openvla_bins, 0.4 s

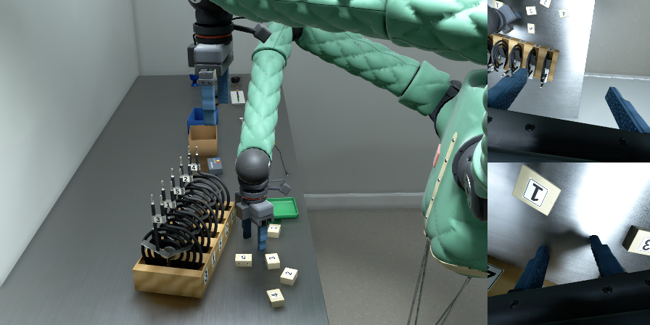R 28 198 1434, 2 91 42, 54 34 -77, 58. L -49 -101 1013, 2 91 42, -16 42 -89, 110. Camera 795, -2 -91 -42

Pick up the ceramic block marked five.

124 106 107 129 145 135 110 128 128 128 128 128 128 255
